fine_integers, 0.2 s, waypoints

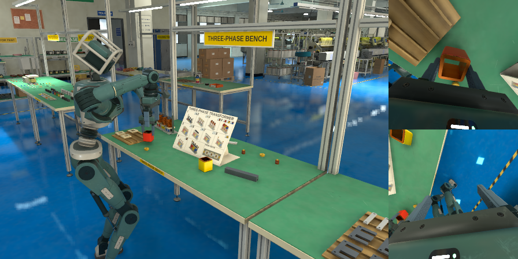R 247 -420 1124, 0 1 -100, -57 -82 -1, 110. L 334 144 875, 0 0 -100, 81 -58 0, 59. Base. Camera -32 -1750 1506, 33 89 -30, 94 -35 0
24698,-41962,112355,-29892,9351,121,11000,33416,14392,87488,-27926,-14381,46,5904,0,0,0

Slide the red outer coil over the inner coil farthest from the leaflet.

24668,-41947,112358,-29895,9350,108,11000,35242,17875,90888,-27273,-15586,47,5212,-2,12,2
